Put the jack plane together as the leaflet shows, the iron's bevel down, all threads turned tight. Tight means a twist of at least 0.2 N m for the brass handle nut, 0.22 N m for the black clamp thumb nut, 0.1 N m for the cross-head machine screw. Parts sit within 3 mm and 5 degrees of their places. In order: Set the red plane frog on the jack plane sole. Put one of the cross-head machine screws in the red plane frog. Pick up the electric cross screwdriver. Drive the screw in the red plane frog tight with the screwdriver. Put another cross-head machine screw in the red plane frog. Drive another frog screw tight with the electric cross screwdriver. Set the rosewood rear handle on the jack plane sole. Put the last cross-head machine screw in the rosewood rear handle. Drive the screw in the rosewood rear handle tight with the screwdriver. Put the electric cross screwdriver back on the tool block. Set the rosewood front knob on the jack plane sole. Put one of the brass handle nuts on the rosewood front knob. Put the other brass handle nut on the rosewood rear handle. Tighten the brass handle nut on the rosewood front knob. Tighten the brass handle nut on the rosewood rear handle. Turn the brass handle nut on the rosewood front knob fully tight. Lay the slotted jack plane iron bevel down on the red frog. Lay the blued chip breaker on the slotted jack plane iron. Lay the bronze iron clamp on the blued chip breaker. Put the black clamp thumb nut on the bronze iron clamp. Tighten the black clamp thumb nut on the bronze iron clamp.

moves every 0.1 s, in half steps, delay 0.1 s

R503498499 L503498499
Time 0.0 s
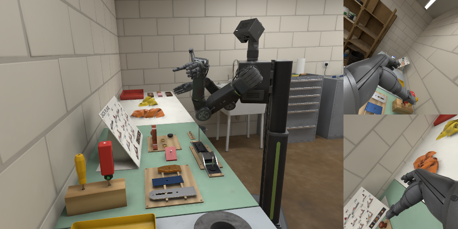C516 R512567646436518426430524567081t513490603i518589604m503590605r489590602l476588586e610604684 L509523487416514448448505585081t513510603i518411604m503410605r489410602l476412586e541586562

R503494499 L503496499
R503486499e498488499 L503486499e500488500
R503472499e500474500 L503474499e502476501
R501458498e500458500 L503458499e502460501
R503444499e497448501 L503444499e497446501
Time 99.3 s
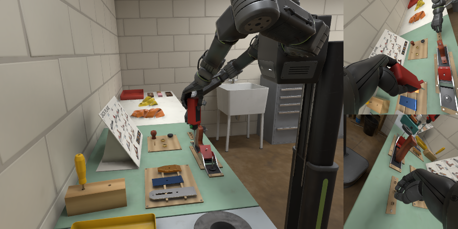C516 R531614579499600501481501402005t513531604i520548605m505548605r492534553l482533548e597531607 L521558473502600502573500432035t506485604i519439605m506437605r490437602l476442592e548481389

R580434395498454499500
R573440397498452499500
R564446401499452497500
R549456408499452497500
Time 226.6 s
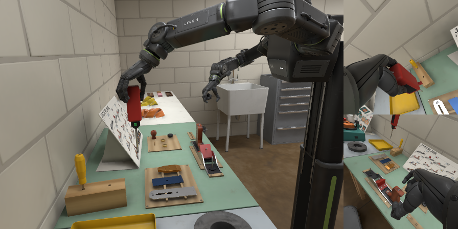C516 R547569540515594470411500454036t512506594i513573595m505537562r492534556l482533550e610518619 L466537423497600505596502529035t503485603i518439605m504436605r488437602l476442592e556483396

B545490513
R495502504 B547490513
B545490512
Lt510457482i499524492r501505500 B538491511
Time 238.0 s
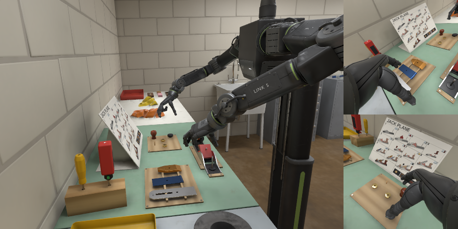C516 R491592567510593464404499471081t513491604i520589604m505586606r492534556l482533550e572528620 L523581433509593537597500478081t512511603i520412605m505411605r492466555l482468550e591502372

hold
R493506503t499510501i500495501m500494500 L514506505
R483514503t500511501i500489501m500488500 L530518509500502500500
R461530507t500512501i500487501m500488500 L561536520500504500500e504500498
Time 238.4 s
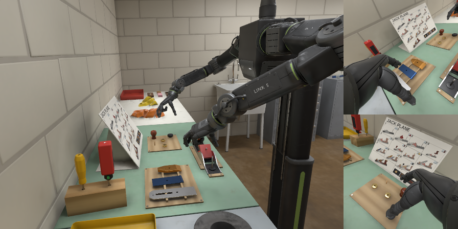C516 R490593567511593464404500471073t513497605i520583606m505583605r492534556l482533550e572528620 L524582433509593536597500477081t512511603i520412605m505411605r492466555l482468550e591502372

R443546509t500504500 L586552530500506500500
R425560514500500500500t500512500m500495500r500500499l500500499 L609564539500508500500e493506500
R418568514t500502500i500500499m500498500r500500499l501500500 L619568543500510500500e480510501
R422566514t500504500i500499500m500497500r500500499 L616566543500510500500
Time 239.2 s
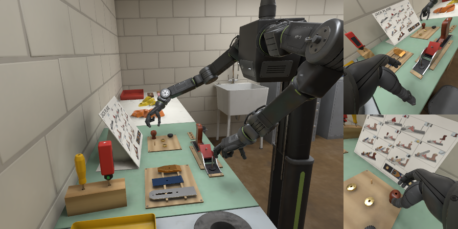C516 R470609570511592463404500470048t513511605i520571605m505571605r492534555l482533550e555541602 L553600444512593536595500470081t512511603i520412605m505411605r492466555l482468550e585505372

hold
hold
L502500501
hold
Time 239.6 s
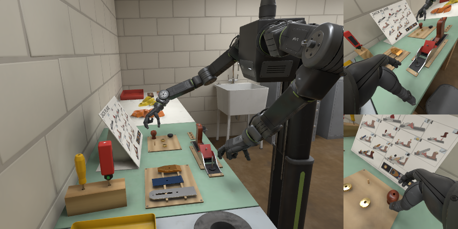C516 R469610571511593464404500471054t513506605i520573605m505572605r492534556l482533550e554542600 L555601444512593536595500469081t512511603i520412605m505411605r492466555l482468550e584506372

hold
hold
hold
hold
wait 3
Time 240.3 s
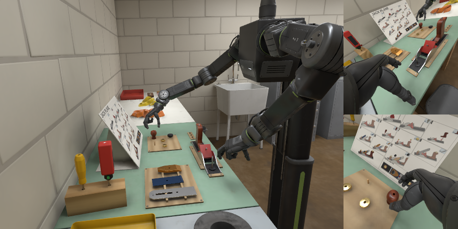C516 R469610571511593464404500471054t513506605i520573605m505572605r492534556l482533550e554542600 L555601444512593536595500469081t512511603i520412605m505411605r492466555l482468550e584506372

hold
hold
L503500499
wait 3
R503510495 L502500501
R506522492
R505536489501500498500
R507542490
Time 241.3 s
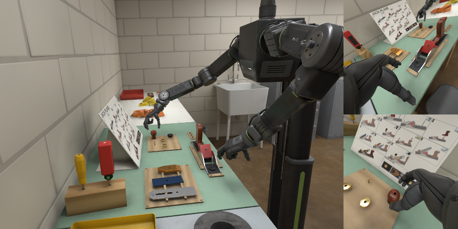C516 R469613570511593464404500471054t513506605i520573605m505572605r492534556l482533550e553543598 L555601444512593536595500469081t512511603i520412605m505411605r492466555l482468550e584506372

R505536493
R505528496500500500500
hold
hold
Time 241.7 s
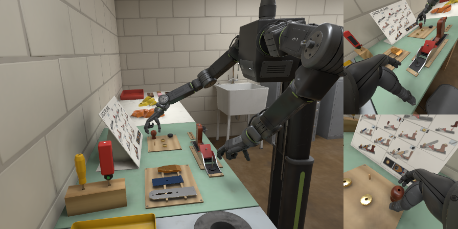C516 R469618569511593464404500471054t513506605i520573605m505572605r492534556l482533550e552545595 L555601444512593536595500469081t512511603i520412605m505411605r492466555l482468550e584506372

hold
hold
Rt500504500i500495500m500495500
hold
Ri500495500m500495500
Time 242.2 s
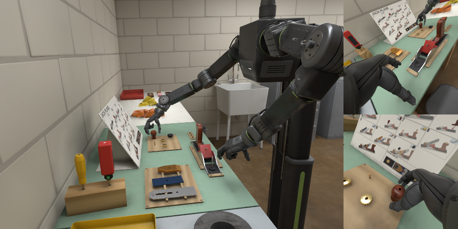C516 R469619569511593464404500471048t513508605i520569605m505569605r492534556l482533550e552546595 L555601444512593536595499469081t512511603i520412605m505411605r492466555l482468550e584506372

Rt500503500i500495500m500495500
Rt500504500i500495500m500495500
Ri500495500m500495500
Rt500504500i500495500m500495500
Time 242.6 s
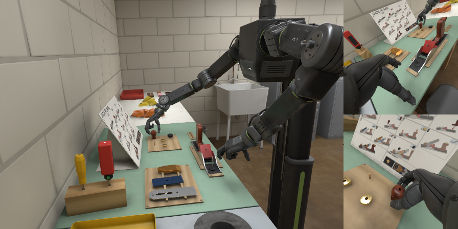C516 R469619569511593464404500471039t513512605i520564605m505563605r492534556l482533550e552546595 L555601444512593536595500469081t512511603i520412605m505411605r492466555l482468550e584506372

Rt500504500i500495500m500495500
Rt500505500i500495500m501500500
Rt500505500i500499500
Rt500505500
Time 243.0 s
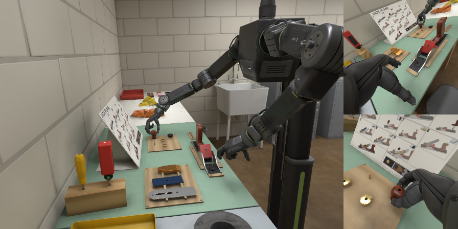C516 R469618569511593464404500471033t513516605i520560606m506562606r492534556l482533550e552546595 L555601444512593536595499469081t512511603i520412605m505411605r492466555l482468550e584506372

Rt500503499i500497499m500496499
Rt500508498i499493499m499493498r500500498l500500498
Rt501512497i499491498m499490497l501500498
Rt501511498m500493498r500500497
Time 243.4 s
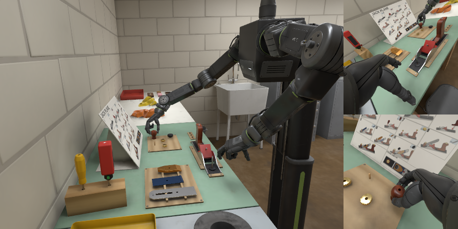C516 R469619569511593464404500471030t513518604i520560605m505561605r492534554l482533549e552546595 L555601444512593536595499469081t512511603i520412605m505411605r492466555l482468550e584506372

Rt501508499i499494499m500495499l501501498
Rt501509498r500500498
Rr500500498l500500498
Rr500500498l500500498
hold
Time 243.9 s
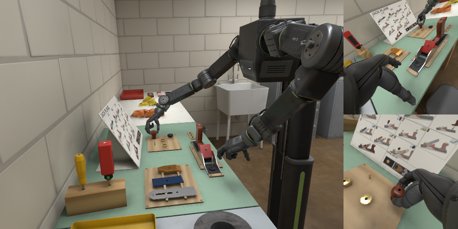C516 R469618569511593464404500471030t513518604i520560606m505561605r492534552l482533547e552546595 L555601444512593536595500469081t512511603i520412605m505411605r492466555l482468550e584506372

Rt501508499r500500498l500500498
R502494501
R502486501
R502472501r500501498l500501499
R503456499
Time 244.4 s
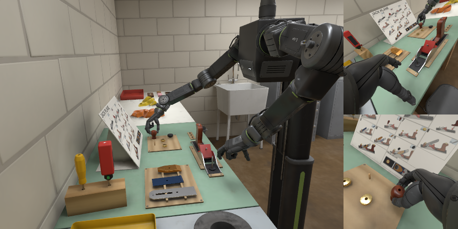C516 R469618569511593464404500471030t513517605i520559606m505561605r492534549l482533544e553545596 L555601444512593536595499469081t512511603i520412605m505411605r492466555l482468550e584506372

R503440499
R506428495t501510498r500501499l500501499
R519428472500494500500t501512498i499494499
R536438440498490499500t501513497i499493498m500494498
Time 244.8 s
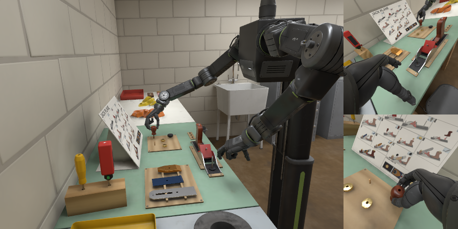C516 R469609569511593465404500471030t513517605i520559605m505560605r492535548l482535543e555541602 L555601444512593536595500469081t512511603i520412605m505411605r492466555l482468550e584506372

R555452409498484499500t502514497r499501499e519478532
R567464386498480499500i499492498
R573470376497478501500t501513497
R575474370497476501500
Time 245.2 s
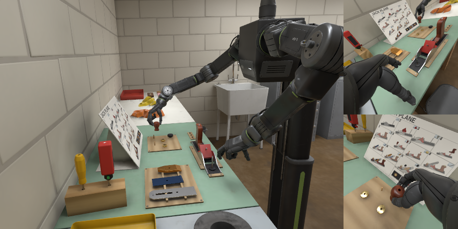C516 R477601555514593466407500463029t513517605i520559605m505560605r491536547l482535543e558538607 L555601444512593536595499469081t512511603i520412605m505411605r492466555l482468550e584506372

R578476369498476499500
R576476368498476499500
R576476368498476499500
R576474368497478501500
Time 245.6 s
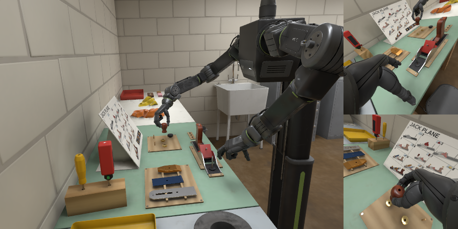C516 R489597534518593467412500452029t513517604i520559605m505560605r491536547l482535543e558540605 L555601444512593536595499469081t512511603i520412605m505411605r492466555l482468550e584506372

R578476372500478500500
R580478373500478500500
R582482377500478500500e480528455
R587488380498480499500
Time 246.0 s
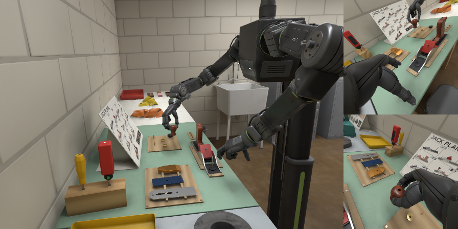C516 R501594514522593470419500441029t513517604i520559605m505560605r491536547l482535543e556545599 L555601444512593536595500469081t512511603i520412605m505411605r492466555l482468550e584506372

R594494385498480499500
R600502389498482499500
R605506393500482500500
R609510395500484500500
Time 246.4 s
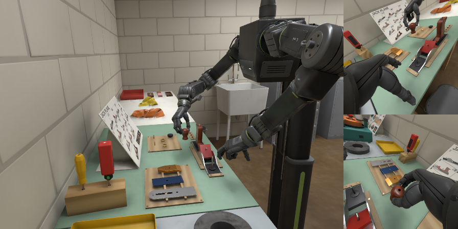C516 R516593495526593472426501433029t513517604i520559605m505560605r491536547l482535543e555551590 L555601444512593536595499469081t512511603i520412605m505411605r492466555l482468550e584506372

R610508396500484500500
R605512400500484500500t500512498i499493499m500495499
R588520418498486499500t500509498i499495499m500497499
R565528441498490499500
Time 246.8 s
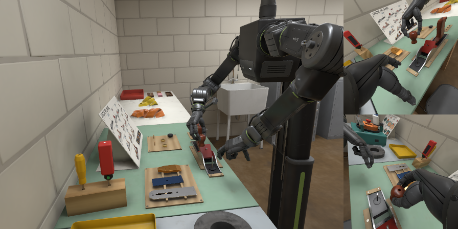C516 R533595479528593475432501427030t513517604i520559605m505560605r491536547l482535543e557559578 L555601444512593536595500469081t512511603i520412605m505411605r492466555l482468550e584506372

R540532467t501510498i499494498m500496499
R520530485t501509498
hold
R503510502
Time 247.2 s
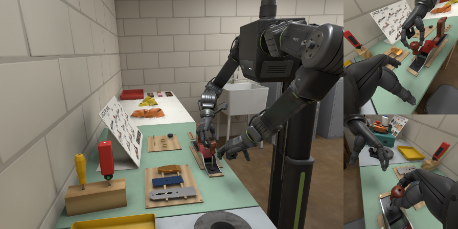C516 R539600473529592476434501425030t513517604i520559605m505560605r491536547l482535543e559561575 L555601444512593536595500469081t512511603i520412605m505411605r492466555l482468550e584506372

hold
hold
hold
hold
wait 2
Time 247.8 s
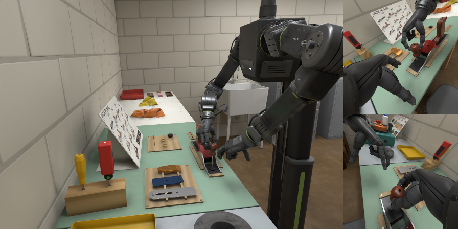C516 R539601473529592475434501425030t513517604i520559605m505560605r491536547l482535543e559561575 L555601444512593536595500469081t512511603i520412605m505411605r492466555l482468550e584506372

hold
R501500503
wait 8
R502500501503500502500
R503500499505500503500
R504502498507500505500
R504506498505500506500
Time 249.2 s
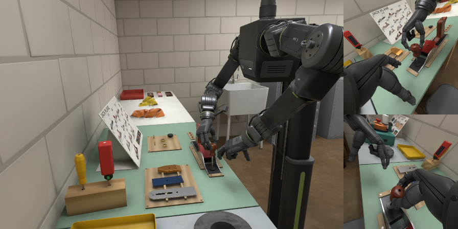C516 R539601473528593477434502425030t513517604i520559605m505560605r491536547l482535543e559562574 L555601444512593536595500469081t512511603i520412605m505411605r492466555l482468550e584506372

R504508501
R503510502
R503510502502500501500
R502510501
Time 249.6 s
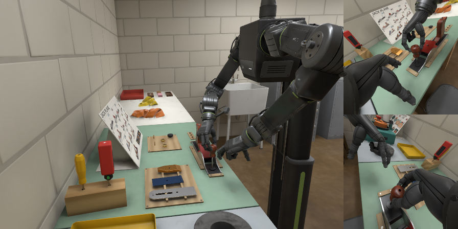C516 R539603472526594479434501425030t513517604i520559605m505560605r491536547l482535543e560562573 L555601444512593536595500469081t512511603i520412605m505411605r492466555l482468550e584506372

R502510501
hold
hold
hold
